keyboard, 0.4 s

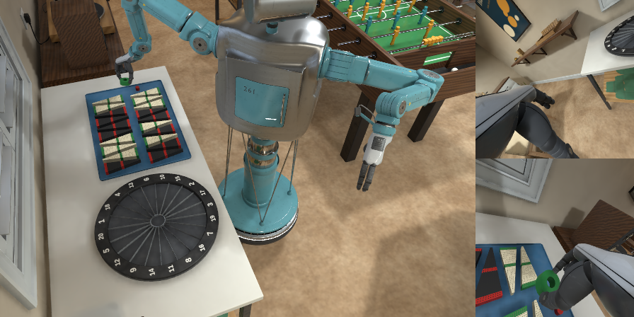R -486 1031 1398, -8 98 -19, -87 2 48, 27, tips 15 18 124, 15 75 126, 6 45 63. L 416 878 737, 0 100 0, 32 0 95, 96, tips 15 12 123, 21 -106 124, 4 -106 125. Base. Camera 1149, 2 74 67, 100 -3 0

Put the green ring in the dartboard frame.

R> d22 f5 s60 k10 e28 j1 x15
